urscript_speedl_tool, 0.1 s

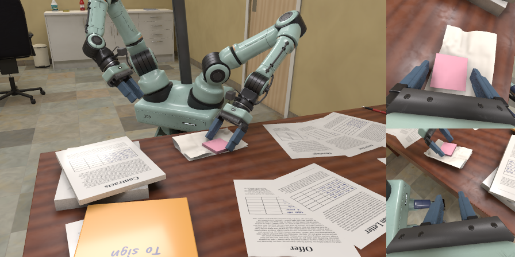R -198 335 1088, 64 72 -27, -39 0 -92, 35. L 84 450 964, -55 75 -38, -57 0 82, 94. Camera 472, 0 39 92, 100 0 0

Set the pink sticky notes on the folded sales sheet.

speedl(in_tool([0.000, 0.000, 0.000, 0.00, 0.00, 0.00]), a=5) # right
rq_move(159) # right
speedl(in_tool([0.051, -0.002, -0.082, 0.00, 0.00, 0.00]), a=5) # left
rq_move(1) # left
